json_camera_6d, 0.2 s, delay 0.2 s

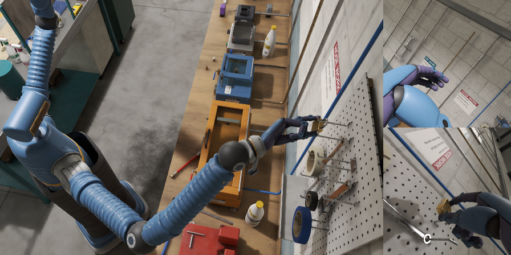R 347 37 830, 95 16 -28, 27 -86 43, 0, tips 29 73 136, 25 122 139, 7 35 81, -9 31 71. L -458 -574 1073, 70 63 -34, -71 65 -27, 116, tips 15 27 139, 23 -111 142, 6 -111 142, -11 -112 137. Camera 2594, -4 -54 -84
{"right": {"position": [0.347, 0.037, 0.830], "rotation": [0.174, 0.486, 0.856, 0.270, -0.860, 0.433], "gripper": 0.000, "thumb": [0.029, 0.073, 0.136], "index": [0.025, 0.122, 0.139], "middle": [0.007, 0.035, 0.081], "ring": [-0.009, 0.031, 0.071]}, "left": {"position": [-0.458, -0.574, 1.073], "rotation": [-0.046, -0.431, -0.901, -0.712, 0.647, -0.273], "gripper": 0.116, "thumb": [0.015, 0.027, 0.139], "index": [0.023, -0.111, 0.142], "middle": [0.006, -0.111, 0.142], "ring": [-0.011, -0.112, 0.137]}}

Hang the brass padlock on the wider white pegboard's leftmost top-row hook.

{"right": {"position": [0.347, 0.037, 0.830], "rotation": [0.175, 0.485, 0.857, 0.270, -0.861, 0.432], "gripper": 0.029, "thumb": [0.024, 0.042, 0.146], "index": [0.025, 0.136, 0.132], "middle": [0.006, 0.034, 0.081], "ring": [-0.009, 0.031, 0.071]}, "left": {"position": [-0.459, -0.574, 1.073], "rotation": [-0.048, -0.431, -0.901, -0.712, 0.647, -0.272], "gripper": 0.116, "thumb": [0.015, 0.027, 0.139], "index": [0.023, -0.111, 0.142], "middle": [0.006, -0.111, 0.142], "ring": [-0.011, -0.111, 0.137]}}
